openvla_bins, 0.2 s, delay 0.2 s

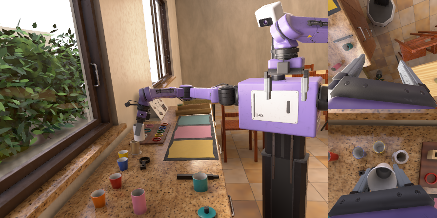R -143 122 1240, -24 95 20, -7 -22 97, 60. L 397 -42 740, 10 97 23, 77 7 -63, 94. Base. Camera 543, -10 -97 -23

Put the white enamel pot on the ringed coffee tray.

132 124 164 131 144 131 148 128 128 128 128 128 128 255 128 128 128
